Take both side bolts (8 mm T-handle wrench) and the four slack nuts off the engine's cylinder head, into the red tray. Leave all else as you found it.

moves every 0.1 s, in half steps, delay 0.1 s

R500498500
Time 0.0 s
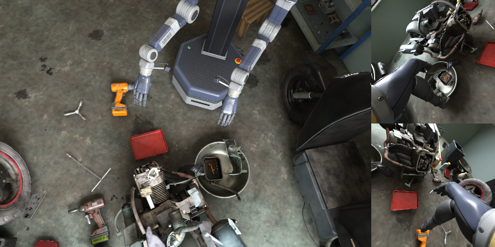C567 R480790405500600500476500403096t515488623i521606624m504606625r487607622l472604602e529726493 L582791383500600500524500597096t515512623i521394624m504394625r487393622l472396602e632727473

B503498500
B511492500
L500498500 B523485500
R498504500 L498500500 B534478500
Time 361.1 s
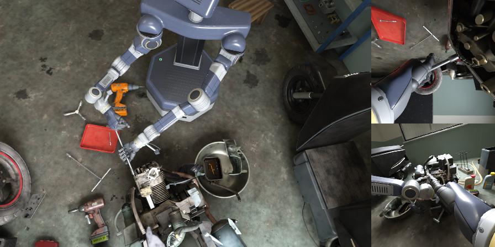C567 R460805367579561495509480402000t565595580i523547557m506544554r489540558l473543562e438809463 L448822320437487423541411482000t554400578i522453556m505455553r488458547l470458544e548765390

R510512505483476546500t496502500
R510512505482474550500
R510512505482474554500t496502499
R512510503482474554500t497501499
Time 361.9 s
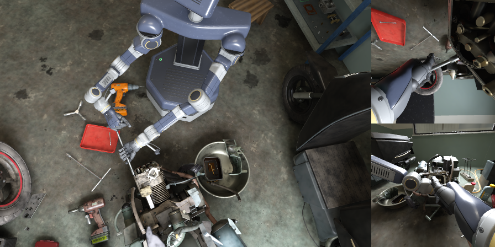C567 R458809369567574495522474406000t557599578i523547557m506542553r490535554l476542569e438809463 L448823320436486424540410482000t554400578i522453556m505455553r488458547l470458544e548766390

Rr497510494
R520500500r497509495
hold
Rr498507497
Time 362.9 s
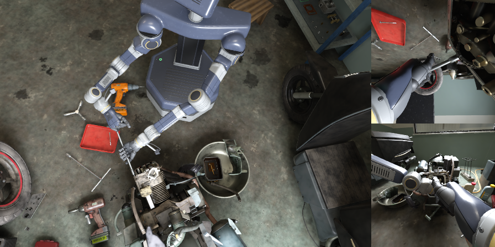C567 R458809369568574496522474406000t554600577i523547557m506542552r490538548l476542569e437809462 L448822320436486424540410482000t554400578i522453556m505455553r488458547l470458544e548766390

R519486494503496506500 L505480494
R517484494504498502500
R517486494506500501500 L504486496
R515486494506502497500
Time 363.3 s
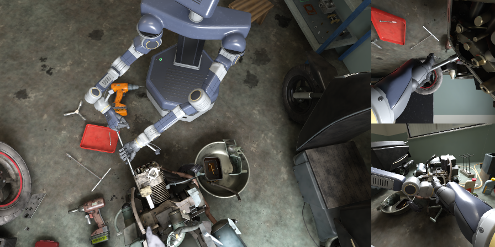C567 R460806367576565496514478403000t554599577i523547557m506543551r489539546l474543565e438809462 L449822320437487424541411482000t554400578i522453556m505455553r488458547l470458544e548766390

R511486493507504491500t503500501 L502490498
R507486493509506487500t505499501
R503486492510508485500t506498501
R501486492510508483500t504498501
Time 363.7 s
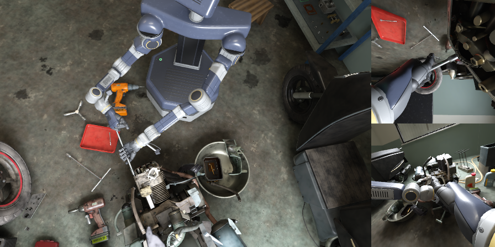C567 R462802366583555495504484401000t560597579i523547557m505544552r488540545l472545560e440810462 L449821319437487423542411481000t554400578i523453556m505455553r488458547l470458544e548766389

R501486492512508479500
R499486492513510477500e500500502
R499486494513512477500
R499486494513512475500l500500498
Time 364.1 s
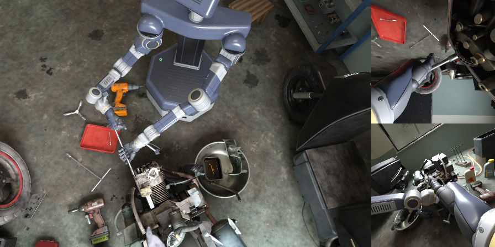C567 R462799364591541491494493400000t566594580i523547557m505545553r488541546l471547554e441811462 L448821319438487423542411481000t554400578i523453556m505455553r488458547l470458544e548766390

R497486494513514473500
R495486491513514473500
R495488491513514471500
R495488491515514471500l500500498
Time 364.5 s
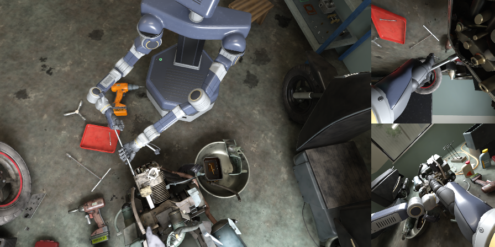C567 R461795363595526485484503401000t566594580i523547556m505545554r488542546l471546553e443813463 L448821319438488423542411481000t554400578i523453556m505455553r488458547l470458544e548766390

R495490489515514470500t498502499
R495490489515514470500t495503499
R497492490515514471500
R497492492515512473500t496502499
